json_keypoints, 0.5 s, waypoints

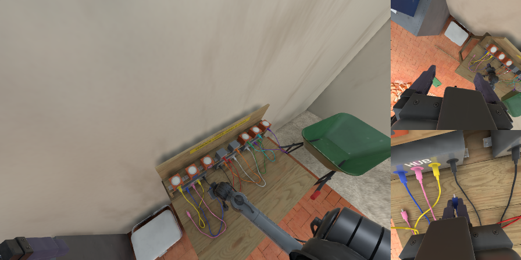R 326 -249 72, 29 -1 -96, -4 -100 0, 12. L 321 210 652, 0 0 -100, 38 -92 0, 94. Base. Camera 221 -44 955, 50 -36 -79, -58 -81 0
{"right": {"points": [291.9, -247.2, 187.2, 327.2, -232.8, 72.3, 325.8, -264.9, 72.4]}, "left": {"points": [320.5, 210.6, 772.5, 342.8, 157.6, 652.7, 299.3, 262.9, 652.2]}, "base": [0.0, 0.0, 0.000]}

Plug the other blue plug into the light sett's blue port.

{"right": {"points": [325.8, -201.7, 276.1, 360.7, -193.4, 161.1, 359.8, -213.4, 161.1]}, "left": {"points": [320.6, 210.5, 772.6, 343.0, 157.6, 652.8, 299.4, 262.9, 652.3]}}
